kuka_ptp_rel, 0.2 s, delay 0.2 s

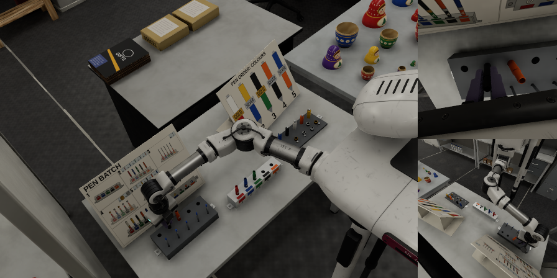R joints -8 93 -99 75 -85 82 -103, 677 432 78, 0 0 -100, 8 -100 0, 13. Torso joints 659. Base. Camera -41 640 1362, 54 -35 -77, -66 -74 -13

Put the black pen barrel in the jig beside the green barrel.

PTP_REL {A1 2.30, A2 3.47, A3 2.67, A4 2.67, A5 2.54, A6 3.01, A7 0.51}
GRIP(0.0)
